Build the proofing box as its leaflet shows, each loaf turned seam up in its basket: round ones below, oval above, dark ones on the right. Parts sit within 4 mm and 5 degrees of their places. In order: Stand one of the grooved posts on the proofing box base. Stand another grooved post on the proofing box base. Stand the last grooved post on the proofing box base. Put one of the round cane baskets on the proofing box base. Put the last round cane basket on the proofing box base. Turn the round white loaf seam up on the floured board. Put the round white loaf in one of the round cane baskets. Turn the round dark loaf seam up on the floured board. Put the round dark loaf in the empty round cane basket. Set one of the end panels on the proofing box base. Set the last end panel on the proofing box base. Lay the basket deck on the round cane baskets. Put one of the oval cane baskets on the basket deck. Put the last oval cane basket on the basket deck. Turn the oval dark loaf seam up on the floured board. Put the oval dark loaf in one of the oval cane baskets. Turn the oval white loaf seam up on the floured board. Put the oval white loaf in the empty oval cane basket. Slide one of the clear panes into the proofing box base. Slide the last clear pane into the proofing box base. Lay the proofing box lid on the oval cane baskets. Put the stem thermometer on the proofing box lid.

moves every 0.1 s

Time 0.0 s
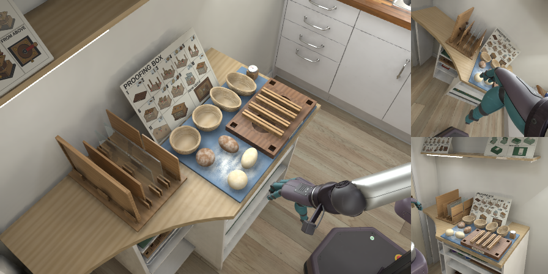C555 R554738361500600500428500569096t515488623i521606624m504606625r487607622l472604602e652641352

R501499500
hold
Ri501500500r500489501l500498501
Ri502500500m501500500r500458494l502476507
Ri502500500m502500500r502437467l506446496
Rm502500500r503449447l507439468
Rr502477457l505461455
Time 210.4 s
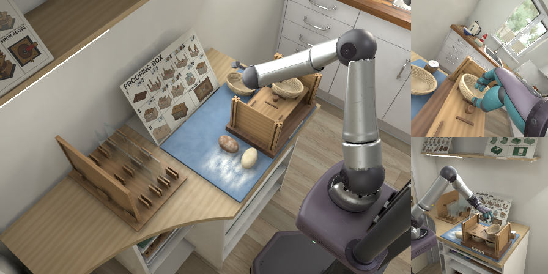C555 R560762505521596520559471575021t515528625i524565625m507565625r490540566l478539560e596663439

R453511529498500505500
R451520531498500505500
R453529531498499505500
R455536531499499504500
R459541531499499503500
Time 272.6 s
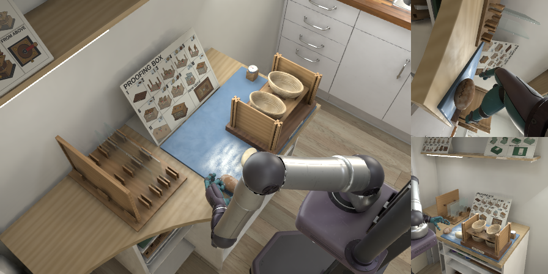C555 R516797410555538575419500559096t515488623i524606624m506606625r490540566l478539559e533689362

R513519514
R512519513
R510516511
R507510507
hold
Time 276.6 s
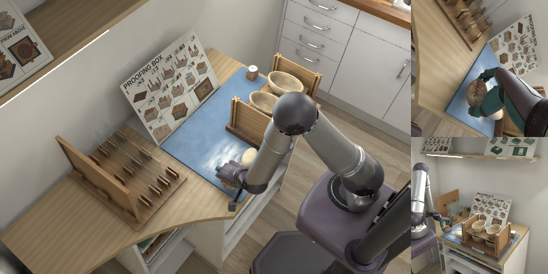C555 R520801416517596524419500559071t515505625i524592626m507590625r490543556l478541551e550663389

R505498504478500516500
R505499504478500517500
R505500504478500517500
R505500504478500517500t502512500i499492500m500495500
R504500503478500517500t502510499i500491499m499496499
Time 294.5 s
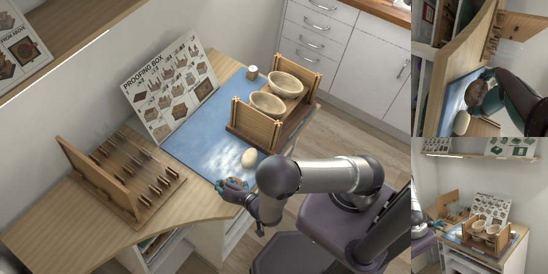C555 R522800413506551586400507503071t516505625i524591625m506591625r490542556l478541551e539682356

hold
Rt500512500r499501499
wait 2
R499489504500501501500
R497478509499501501500
R493468521496503503500
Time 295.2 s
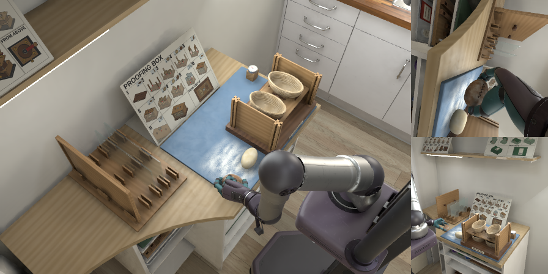C555 R521796414507551585400507504069t516506625i524590625m507590625r489543556l478542551e541679357

R489463533494504504500t499512499i499491500m500494499
R486460543492506506500
R486459549491506507500
R490458551489506508500
R496458552488505508500
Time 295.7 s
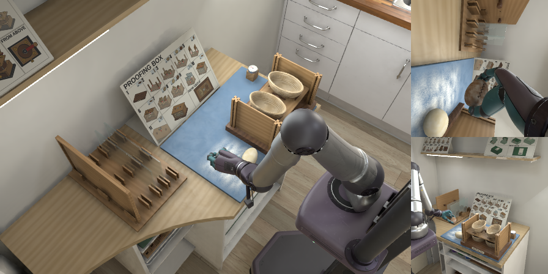C555 R515780432509563577401499512067t515507624i524589625m507589625r489543556l478542551e552662372

R504457551487505509500
R511456551486504510500
R518456549486504511500
R524457548485503511500
R528460544486502511500
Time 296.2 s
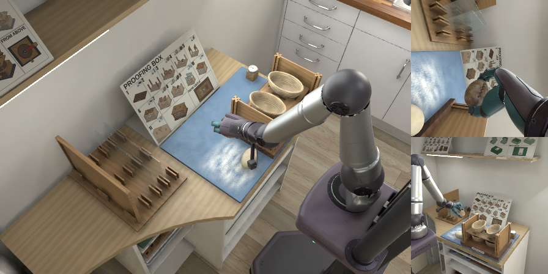C555 R519764452503578562402489518067t515507624i524589625m507589625r489543556l478542551e575648388

R530463540486502511500
R530468536488501509500
R528473532489501508500
R527477529490501506500
R526479528490501506500t501512500
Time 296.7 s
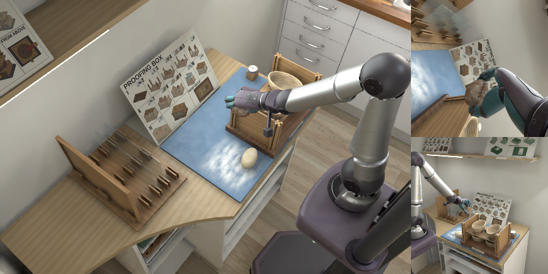C555 R529752465493587548404481522067t515507624i524589625m507589625r489543556l478542551e595643395

R526482528491502505500
R527484529490502505500
R528486529490502505500
R534490534487501504500
R541496538485501503500
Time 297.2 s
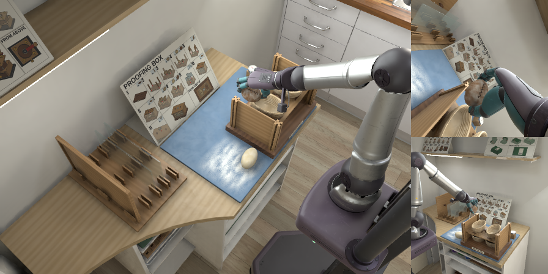C555 R540747478488593535406478527067t515507624i524589625m507589625r489543556l478542551e603643399

R547503542484503501500
R549510543484505499500
R549514542485508498500e502512537
R548516542487510498500
R548518541489514497500
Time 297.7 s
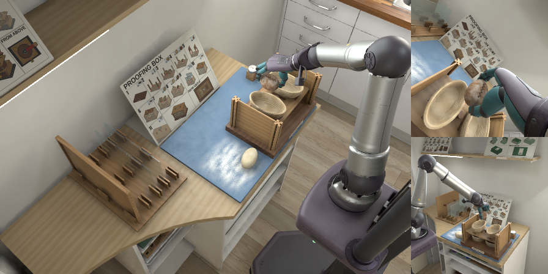C555 R559752495491598515409486540067t515507624i524589625m507589625r489543556l478542551e603647412

R547519540490516496500
R545521538492517496500
R541522535493517496500
R532522526495513497500
R521521517497509498500
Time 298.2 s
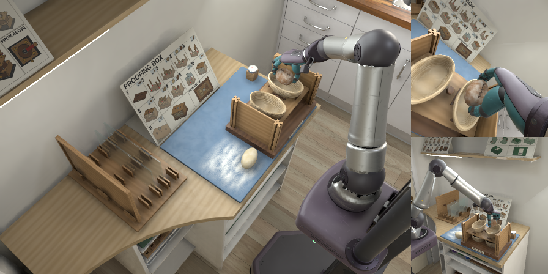C555 R574760509498600506419495558067t515507624i524589625m507589625r489543556l478542551e602653425

R512515508
R506507503500502499500
hold
Rm499496500
hold
hold
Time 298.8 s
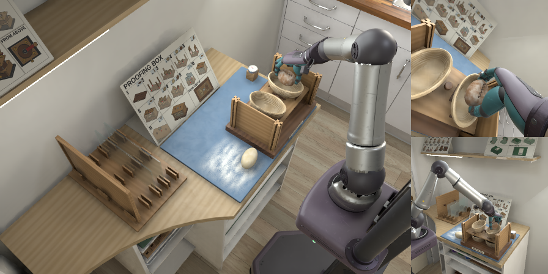C555 R577764511500600505421497562066t515507624i524589625m506589625r489543556l478542551e602655429

hold
hold
R499499498
hold
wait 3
R500502499500497500500
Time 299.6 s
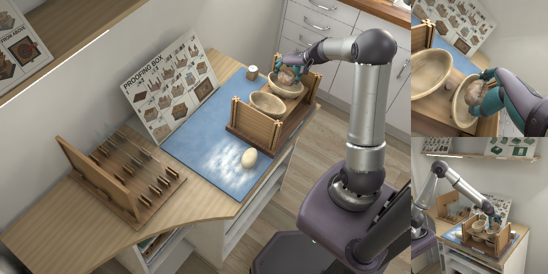C555 R577764511500600505421497562067t515507624i524589625m506589625r489543556l478542551e602655429

R501506499500495501500
R501512499500492501500e509508513
R502516499500491501500
R502520498500493501500
R501522499
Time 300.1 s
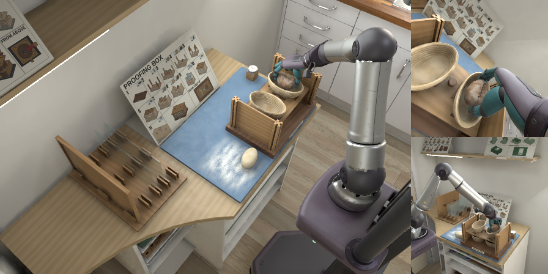C555 R577770511498600504416496553067t515507624i524589625m506589625r489543556l478542551e604657433

R500520498
R500517499
R501510499
hold
hold
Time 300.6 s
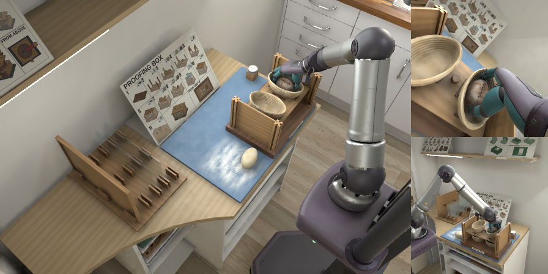C555 R577776511498600504415496553067t515507624i524589625m506589625r489543556l478542551e605661437

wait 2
Rt500506500i500496500m500498500
Rt500501500i500499500m500499500
Rt500498500i500502500m500502500
Rt500496500i500504500m500504500
Rt500489500i500510500m500511500r500499502l500499501
Rt500487500i500510500m500511500r501497503l501497503
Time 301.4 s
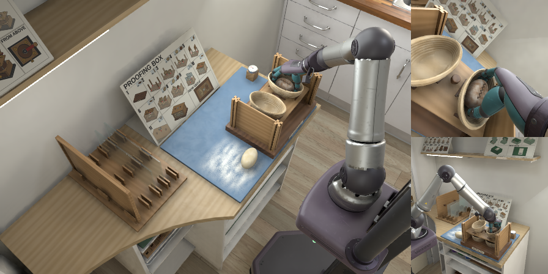C555 R577776511498600504415496553078t515501625i524594625m506594625r490543556l478541551e605661437

Rt500492500i500506500m500506500r500498506l501498505
Rr500499504l501499503
Rt500494498l500500502
Rt500493498i501503499m501502500r500500502l500500502
R501500498i501504499
Rt499492498r500500502
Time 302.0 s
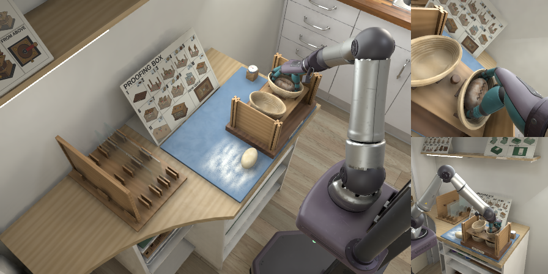C555 R577776511498600505415496553086t515497625i523598626m506599626r490540562l478539557e605660437

Rr500500502l501500502
Rt499491497i501504499m500502499r500500502
R501495498r500500502
R501487498t500490497i501505499r500500502l500500501
R501479499t500490498m499502500
R501472499m499502500
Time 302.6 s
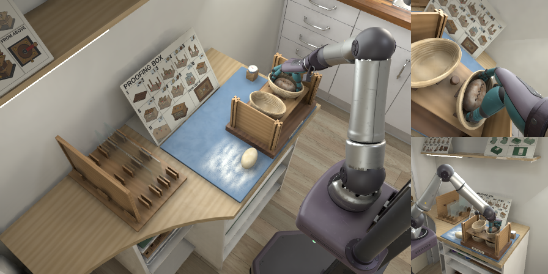C555 R577773511498600504415496553096t515491623i524602625m507601625r490540566l479539559e605659435

R501471499i500501500m499500500
R501474499t499499500i500498501m500499500
R501481499t500502501i499497501
R500489499t500506501
Rt500506501
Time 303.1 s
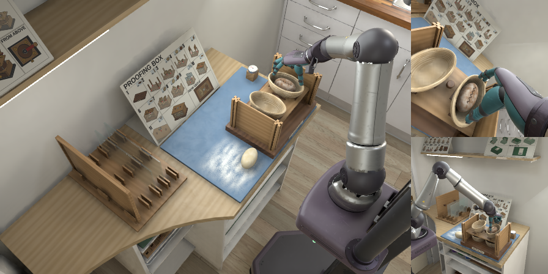C555 R577763511498600505415496553096t515490624i524601626m506600625r490540566l479539559e603655430

Rt500504501i500499500
hold
hold
R500492498500502500500t500504501m500498500
R500487497500504499500t500509502i500498501m500496501r500500498l500500499
